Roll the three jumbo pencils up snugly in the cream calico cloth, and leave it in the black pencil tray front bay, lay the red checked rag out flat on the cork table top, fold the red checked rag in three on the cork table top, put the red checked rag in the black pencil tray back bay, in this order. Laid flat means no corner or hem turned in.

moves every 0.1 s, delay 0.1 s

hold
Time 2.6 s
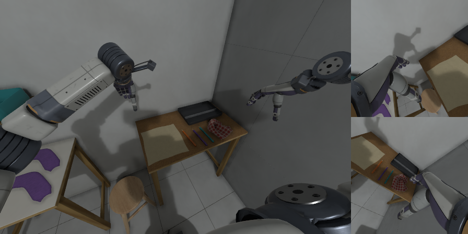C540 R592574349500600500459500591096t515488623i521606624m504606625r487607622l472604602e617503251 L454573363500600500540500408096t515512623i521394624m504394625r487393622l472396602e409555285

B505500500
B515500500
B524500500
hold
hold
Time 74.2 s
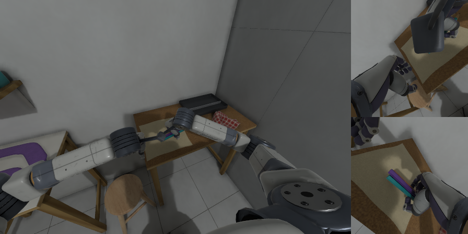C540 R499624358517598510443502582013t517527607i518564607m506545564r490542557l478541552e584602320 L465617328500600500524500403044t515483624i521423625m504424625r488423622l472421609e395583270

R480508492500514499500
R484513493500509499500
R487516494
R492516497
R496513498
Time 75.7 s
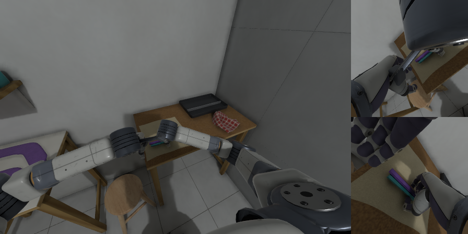C540 R489633354520598507458502591012t518527607i518564608m506545564r490542557l478541552e569610320 L465617328501600500524500403044t515483624i521423625m504424625r488423622l472421609e395583270

hold
Rt499505498
Rt499503498i500497499m500499501r500500501
Rt499498501i500503500m500498504r500498502l501498502
Rt498493499i499509500m500497506r500499506l500499503
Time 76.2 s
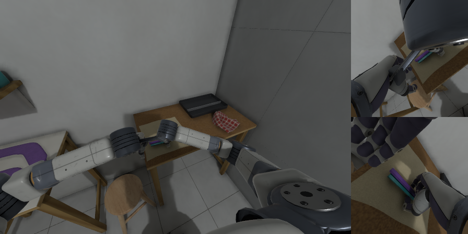C540 R489633354520598507458502591012t518528607i518564608m506545565r490542558l478541552e569610320 L465617328501600500524500403044t515483624i521423625m504424625r488423622l472421609e395583270

Rt498492500i499510500m500499505r500499505l501498506
Rt498492500i498509500m500501507
Rt499497500m500501505r500500502l501499504
Ri499504500r500500502
Rr500500502
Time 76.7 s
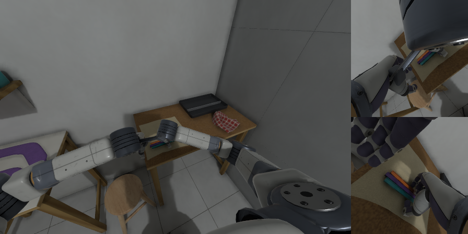C540 R489633354520598507458502591027t516518607i516576608m506544574r490540564l479539559e569610320 L465617328501600500524500403044t515483624i521423625m504424625r488423622l472421609e395583270

Rr500500502
Ri500500499
Ri500499500
Ri500498500
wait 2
R500499500
R500496500
R500492500
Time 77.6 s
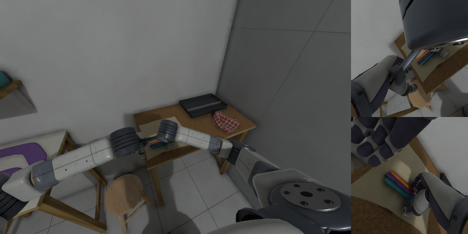C540 R490632354520598507458502591026t516519607i516575607m506544574r490540566l479539560e569610320 L465617328501600500524500403044t515483624i521423625m504424625r488423622l472421609e395583270

R500489500
R506487500500500501500
R516485500499498503500
R529484500498496506500
R540483499497494508500e553485489
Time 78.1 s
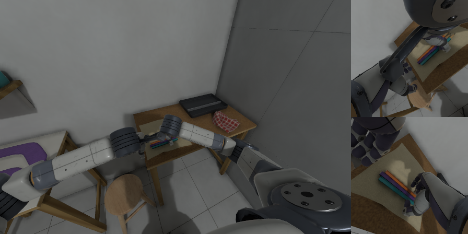C540 R493626354517598506456502590026t516519607i516575607m506544574r490540566l479539560e572608321 L465617328501600500524500403044t515483624i521423625m504424625r488423622l472421609e395583270

R545483499496493508500
R547483499496493508500
R541485499496494508500
R532488499497495506500
R520492500498496504500
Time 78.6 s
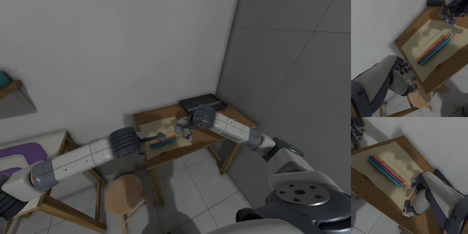C540 R514618353502600501446500584026t516519607i516575607m506544574r490540566l479539560e600598312 L465617328501600500524500403044t515483624i521423625m504424625r488423622l472421609e395583270

R509496501
hold
R500501500
hold
hold
Rt501499504i500503506m500500504r500500501
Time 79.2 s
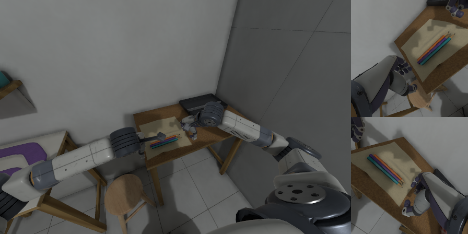C540 R518617353500600500444500583026t516519607i516575607m506544574r490540566l479539560e607593309 L465617328501600500524500403044t515483624i521423625m504424625r488423622l472421609e395583270

Rt503491512i500513515m499501520r500498512l501498505
Rt501481516i502523516m498522541r498508537l500501525
Rt497473511i504525509m498555544r497539553l497524545
Rt498479504i505515502m499553528r497560542l491558539
Ri503506499m500538509r498552518l492563516
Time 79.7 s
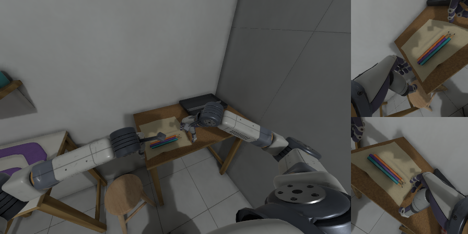C540 R518617353500600500444500583081t516495624i519603625m504579623r487560616l478549599e607593309 L465617328501600500524500403044t515483624i521423625m504424625r488423622l472421609e395583270

Rt500496499m500518500r501527501l496540496
Rr501514497l500515494
Rt499499500l501505497
hold
Rl500501499
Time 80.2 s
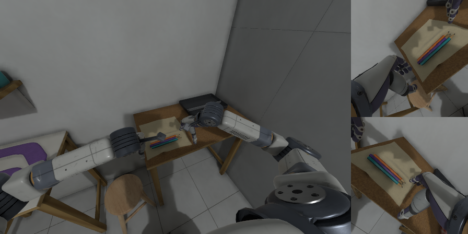C540 R518617353500600500444500583096t515488623i520602626m504606625r488606622l472603603e607593309 L465617328501600500524500403044t515483624i521423625m504424625r488423622l472421609e395583270

hold
Rt500508501i501499500m500495500r500495500l499495503 Lt500499500r500501500l500501500
R501504501500501500500t500512501i501491500m500488500r500487500l500489505 L503504504i500501500
R501509502500503500500t500515501m500488500r500487500l500489504 L506509508
R502514502500504500500t500513500i500493499m500488500r500488500l500489502 L508513511500499500500
R501515502500504500500t500513500i500492499m500488500r500487500l500487501 L508515512
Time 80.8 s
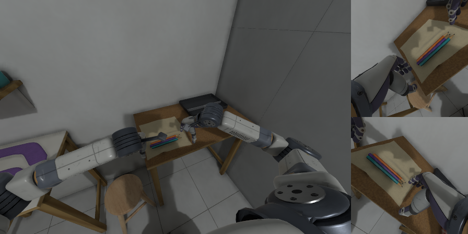C540 R518618354500600500446500584080t515500624i521593626m504596625r488595621l473591609e607594308 L466618330501600500524500403043t515482624i521424625m504424625r488424622l472422609e396584271

R501512501500503500500t500513500i500490500m500488500r500488500l500495500 L506512510
R500508501t500511500i500489500m500488500r500488500l500495500 L504508505
R500504501t500503500i500490500m500494500r500495500 L501504502
R500503500t500502500i500496500m500495500r500496500 L500503500
R500503500t500499500m500499500l500499500 L500503500
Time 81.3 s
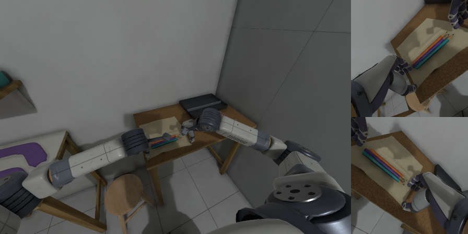C540 R518623354500600500449500586048t515516624i521579626m504579625r488578621l473579609e607596307 L469623333501600500525500403043t515482624i521424625m504424625r488424622l472422609e400587273

R500503500t500501500m500499500 L500503500
R500503500i500498500 L500503500
R500503500m500499500 L500503500
R500503500t500501500 L500503500
R500503500t500502500 L500503500
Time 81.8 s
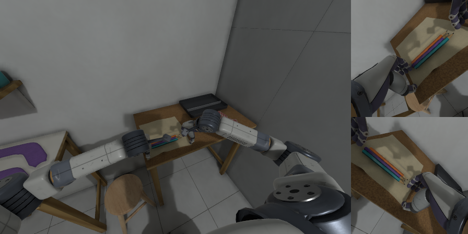C540 R519625354500600500449500586045t515517624i521576626m504577625r488576621l472578609e608596306 L469625333501600500525500403043t515482624i521424625m504424625r488424622l472422609e400588272

R500503500i500499500 L500503500
R500503500m500499500 L500503500
R500503500 L500502500
R500503500m500499500 L500502500
R500503500 L500503500
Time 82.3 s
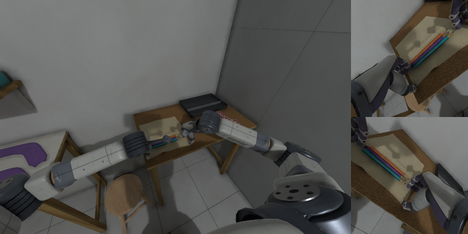C540 R519626354500600500449500586042t515518624i521575626m504576625r488576621l472578609e608597306 L469626333501600500525500403043t515482624i521424625m504424625r488424622l472422609e400588272

R500503500 L500504500
R500504500 L500505500
R500505500 L500505500
R500505500 L500505500
R500504500 L500504500
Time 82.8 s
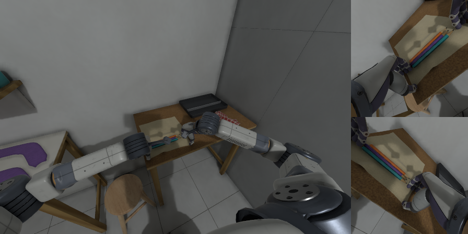C540 R519628354500600500449500586042t515518624i521575626m504576625r488576621l472578609e608597305 L469628333501600500525500403043t515482624i521424625m504424625r488424622l472422609e400589272

Lm500501501
R500504500 L500504500
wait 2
Rt500504500i500494500m500495500r500496500l500496500 L500504501t500495500i500505500m500505500r500505500l500504500
R499504501t500505500r500495500l500495500 Ll500505500
R499504502i500494500m500495500l500495500 L499504502i500505500m500505500r500505500l500505500
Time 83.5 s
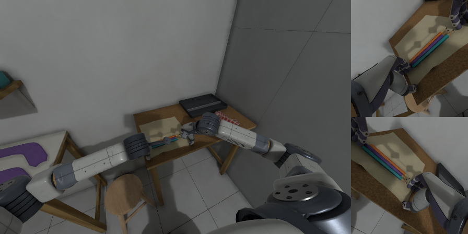C540 R518628355500600501449499586041t515519624i521574626m504575625r488575621l472577609e608597306 L469628334500600501525501403042t515483624i521426625m504426625r488425622l472423609e400590272

R499504503t500505500i500493500m500495500r500495500l500495500 L499504503t501495500i500505500m500505500r500505500l500505500
R499504503t500505500i500494500m500495500r500495500l500495500 L499504504t501494500i500505500r500505500l500505500
R499505503t500505500i500493500m500495500l500495500 L499504503i500505500m500504500r500505500l500505500
R499505503t500506500i500493500m500495500r500495500l500495500 L499504503t500494500i500505500m500504500r500505500l500505500
R499505503i500493499m500495500r500495500l500495500 L499504503t500493499i500505500m500504500r500505500l500505500
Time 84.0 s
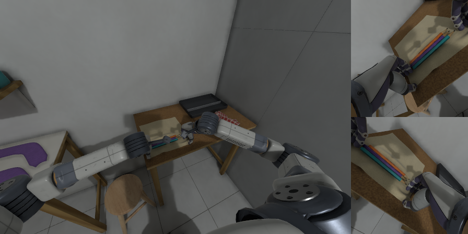C540 R518628356500600501449499586029t514522625i521565626m504566625r488567621l472569609e607598306 L468628335501600500525500403031t515480625i521433625m504433625r488433622l472431609e400589272

R499505503t501507499i500492499m500495500l500495500 L499505504t500492499i500505500m500504500r500505500l500506500
R499505503t501508499i500493499m500495500r500495500l500494500 L499505504i500505500m500505500r500505500l500506500
R499505504i500495500m500495500r500495500l500494500 L499504503t500495500i500505500m500504500r500505500l501506500
R498504504i500496500m500495500l501494500 L499504503t500495500i500505500m500504500r500505500l501506500
R498504504t500507500i500496500m500495500r500495500l501494500 L499504503t500495500i500505500m500504500r500505500l500506500
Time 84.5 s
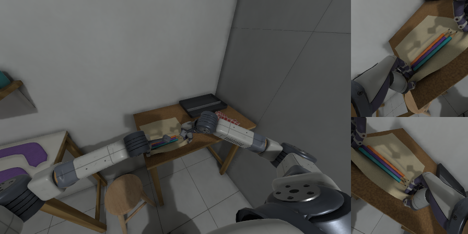C540 R517628357500600500449500586015t515526625i521555625m504558625r488560622l472560609e606598307 L468628336501600501525501403017t515473624i521441625m504440625r488441622l472440609e400589273

Rt500507500i500495500m500495500r500495500l500494500 L499504503t500494500i500506500m500504500r500505500l500505500
R499504503t500507500i500495500m500495500r500495500l500495500 L499505503t500493500i500506500m500504500r500506500l500506500
R499505503t500509499i500495499m500495500r500495500l500494500 L499505503t500493500i500506499m500504500r500506500l500505500
R499505503t500510499m500495500r500495500 Lt500492499i500506498m500504500r500505500
R500505503t501510499m500496500r500495500 Lt501491499m500505500
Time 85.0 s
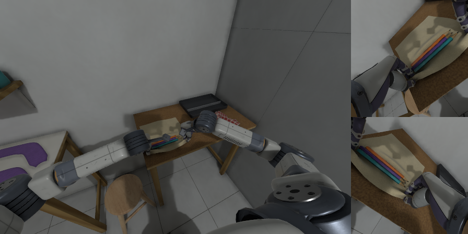C540 R516628358500600500449500586003t514532625i521548625m504551626r488553622l472551610e605599308 L468628338501600500525500403006t514469625i521449626m504446625r488450622l472449610e400589273

Rt501510499r500496500 L499505502t501490499m500505500
Rt501510499 Lm500505500
Rt501512497i499495499m500497499 Lt500491499
Rt502518494i498491497m500495498 Lt500491499
Rt502523491i498488495m500494497 Lt501488496m500502498
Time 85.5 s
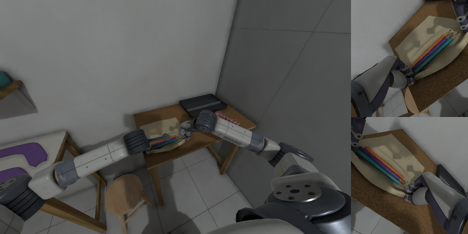C540 R516628358500600500449500586000t515536626i522550626m504548626r488547622l472549609e605599308 L468628338501600500525500403000t515464626i521450625m504452626r488453622l472451609e401589273

Lt502481494i499507498m500504498
Rm501495497 Lt502476491i499510496m501506497
hold
hold
R500502502 L499503502m500506497e499497501
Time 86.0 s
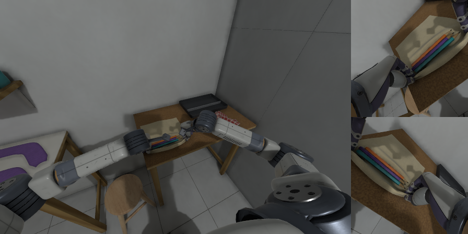C540 R516628358500600500449500586000t514538625i521550625m504547626r488547622l472549609e605599308 L468628338501600500525500403000t515462626i522449626m505452626r488453622l472451609e401589273

R500500502 L499500502
R499495503 L498495503
R499491503 L498491502
R499490502 L499490502
R500492501 L500493501
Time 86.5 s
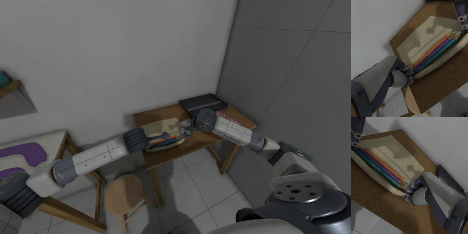C540 R516626358500600500449500586000t514538625i521550625m504547626r488547622l472549609e604599308 L467626338501600500525500403000t515461625i523449626m504452626r488453622l472451609e400587273

L500496501
hold
hold
hold
R499497503 L499498502
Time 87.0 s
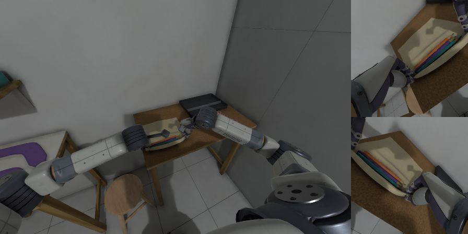C540 R516624359500600500449500586000t514538625i521550625m504547626r488547622l472549609e604598309 L467624338501600500525500403000t515461625i523449626m504452626r488453622l472451609e400586273

R498494506 L498495506
R495491511 L496491511
R493491515 L494490515
R492494520 L491493520
R491498522 L490498522
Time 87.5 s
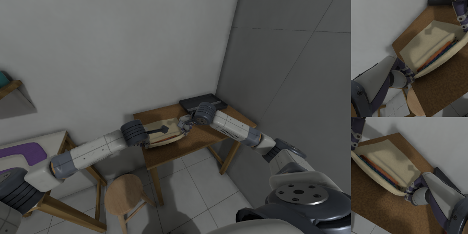C540 R514621363500600500449500586000t514538625i521550625m504547626r488547622l472549609e600598312 L466621342501600500525500403000t515461625i523449626m504452626r488453622l472451609e401584275

R490503523 L490503523
R490507522 L491507523e503497503
R492510521 L492510521
R493512518 L493512518
R494511515 L494512514
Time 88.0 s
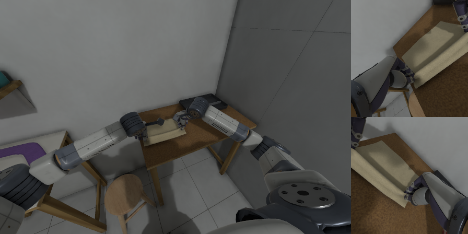C540 R510623374500600500449500586000t514538625i521550625m504547626r488547622l472549609e592600316 L461623354501600500525500403000t515461625i523449626m504452626r488453622l472451609e402583276

R495510512 L495510512
R497506508 L496506508
R498504505 L498504505
hold
hold
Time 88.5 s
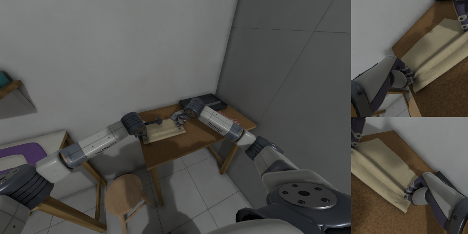C540 R508627379500600500449500586000t514538625i521550625m504547626r488547622l472549609e589602318 L459627359501600500525500403000t515461625i523449626m504452626r488453622l472451609e404584277

hold
hold
hold
hold
hold
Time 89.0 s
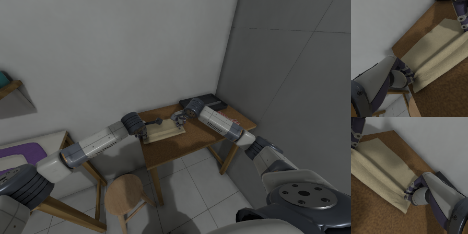C540 R507627379500600500449500586000t514538625i521550625m504547626r488547622l472549609e589602318 L459627359501600500525500403000t515461625i523449626m504452626r488453622l472451609e404584277

Rl500501500 Lt502479492
Rt502512495i500497498m500503499r499507501l499506501 Lt501489495i498502498m500498499r499493501l499494501
Rt501494499i500513502m500515501r499517501l498516501 Lt501507498i499485501m500487500r499484501l498483501
Rt500481499i500523500m500525500r499528502l500527500 Lt500520499i500479500m500477501r499475500l499476500
Rt500477500i499522500m500520500r501519499l501521499 Lt500524501i499482500m501475500r500481500l502478499
Rt500485500i500515499m500514499r501509498 Lt500516500i499487499m500484499r501491499l502487499
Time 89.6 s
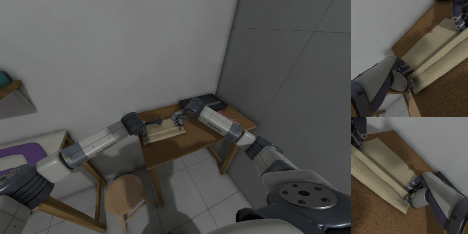C540 R507627379500600500449500586023t515528624i521566626m504566626r487569624l471570611e589602318 L459627359501600500525500403022t515471624i522433626m504435626r486433623l470431610e404584277

Rr500504498l501505499 Lt500506500r501494499
Rr500503500 Li500497500m500499500
hold
Rm500501500 Lr500499500
hold
R500500501 L500500501
hold
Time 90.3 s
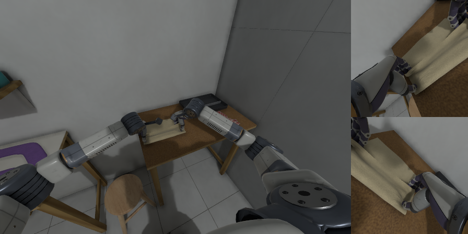C540 R507627379500600500449500586043t515518624i521576626m504575625r488576622l472578609e589602318 L459627359501600500525500403042t515482624i521425626m504425625r487424622l472423610e404584277

L500500501
R499499501 L499499501
R499495501 L499495501
R499490502 L499490502
R498483505 L498483505
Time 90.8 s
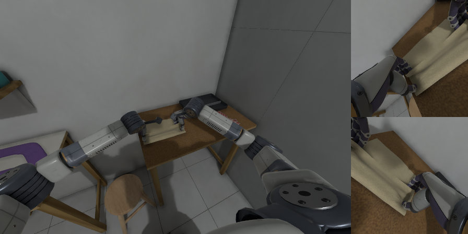C540 R507626380500600500449500586043t515518624i521576626m504576625r488576622l472578609e588602318 L458626360501600500525500403042t515482624i521425626m504425625r487424622l472423610e404584277

R496478511 L496478511
R491480521 L491480522
R487486530 L488487530
R487492531 L487491531e511486511
R490495525 L490495524
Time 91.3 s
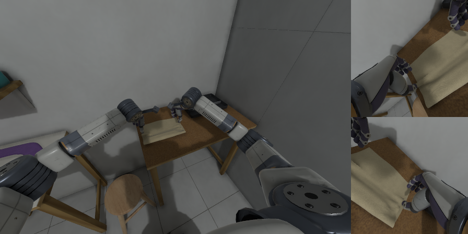C540 R503618390500600500449500586043t515518624i521576626m504576625r488576622l472578609e581598324 L455618369501600500525500403042t515482624i521425626m504425625r487424622l472423610e407579280

R495497513 L494497513
L498499504
hold
R500500500
hold
R499502502 L500502503
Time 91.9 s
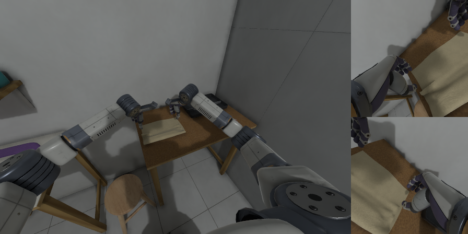C540 R501617394500600500449500586043t515518624i521576626m504576625r488576622l472578609e576597327 L452616374501600500525500403042t515482624i521425626m504425625r487424622l472423610e409576283

R499506504 L499506507500501500500
R498511508500499500500 L500512512500502500500
R497517510499498500500 L499518515500503500500
R497521510 L500521515500503500500
R498521507500499500500 L499521510
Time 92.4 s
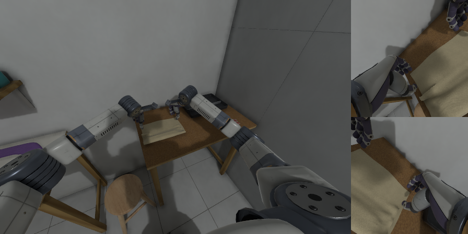C540 R501621397500600500448500585043t515518624i521576626m504576625r488576622l472578609e574598327 L452621378501600500522500403042t515482624i521425626m504425625r487424622l472423610e412577284

R499518503 L500517505500501500500
R499513500 L500513502
R500509499 L500509500
R500505500 L500505500
R500504500 L500505500
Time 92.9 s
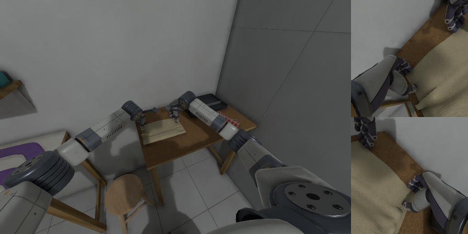C540 R500629399500600500447500585043t515518624i521576626m504576625r488576622l472578609e573600326 L452628381501600500520500402042t515482624i521425625m504425625r487424622l472423610e415581285

Ri500499500
hold
hold
Rt500505500i500494500m500495500r500495500l500495500 Lt500495500i500505500m500505500r500505500l500503500
hold
Ri500494500m500495500r500495500l500495500 Li500506500m500505500r500505500l500504500
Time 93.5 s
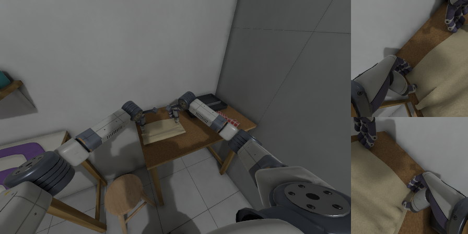C540 R500629399500600500447500585039t515520624i521574626m504573625r488573622l472575609e573600326 L452628382501600500520500402039t514481624i521426626m504427625r487427622l472424610e415581285

Rt500504500i500493499m500495500r500495500l500495500 Lt501495500i500506500m500505500r500505500l500504500
Ri500493499m500495500r500495500l500495500 Li500506500m500505500r500505500l500504500
Rt500504500i500494500m500495500r500495500l500495500 Lt501495500i500507500m500505500r500505500l500505500
Rt500504500i500496500m500495500r500494500l500495500 L499505499t500495500i500508499m500505500r500505500l500505500
Rt500505500i500496500m500495500r500494500l500495500 Lt500495500i500508499m500505500r500505500l500506500
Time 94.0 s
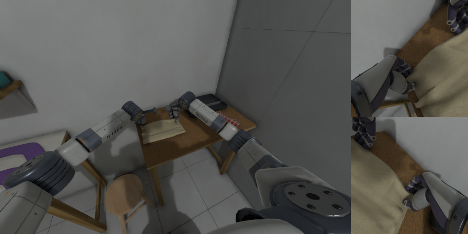C540 R500629399500600500447500585027t515524624i521565625m504565625r488565622l472568609e573600326 L452628382501600501520501402027t515475625i521431626m504435625r487434622l472431610e415581285

Rt500505500i500495500m500495500r500494500l500495500 Lt500495500i500508499m500505500r500505500l501506500
Rt500506500i500495500m500495500r500494500l500495500 Lt500495500i500505500m500505500r500505500l501506500
Rt500506500i500495500m500495500r500494500l501495500 Lt500495500i500505500m500505500r500505500l500506500
Rt500507500i500495500m500495500r500494500l501495500 L499505501t500494500i500505500m500505500r500505500l500506500
Rt500507500i500495500m500495500r500494500l500495500 Lt500493500i500505500m500505500r500505500l500506500
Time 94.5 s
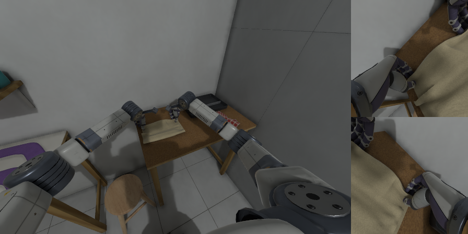C540 R500628399500600500447500585015t515528625i521558625m504558625r488556622l472560609e573600326 L452628382501600500520500402014t515471625i521441625m504443626r487442622l472440610e415581285

Rt500508500i500495500m500495500r500494500l500495500 Lt500492499i500505500m500505500r500505500l500506499
Rt500508499i500494500m500495500r500494499l500495500 Lt500491499i500505500m500506500r500506500l500506499
Rt500509499i500494500m500495500l500495500 Lt500491499i500506500m500506500r500506500l500506500
Rt500508499i500494499m500494500l500495500 Li500506499m500505499r500505500
Rt500507500r500499500 Lt500492499
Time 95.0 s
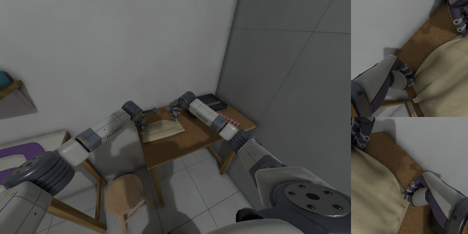C540 R500628399500600500447500585000t515537625i521551626m504550626r488547621l472552609e573600326 L452628382501600500520500402000t515464625i521449626m504451626r487451622l472449609e415581285

Rm500499499 Lt500492499i500504499
Rt501511497i499494498m501497498 Lt501493498i500503499
Rt502517493i498490496m501494497 Lt501486495i499507497m500504498
Rt502522491i498487495m501493497 Lt502479492i498510496m500506497
Lt502477492i498510496
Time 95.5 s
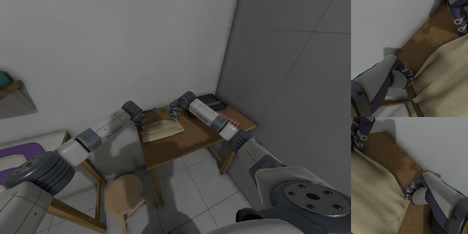C540 R500628399500600500447500585000t515538625i521550625m504548626r488547621l472549609e573600326 L452628382501600500520500402000t514463625i521452625m504453625r487453622l472451609e415581285

Li499510496
hold
Lt503478492
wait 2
R500502501 L499503501
R501500501 L499500500
R501495500 L499496499
R501491498 L500491498
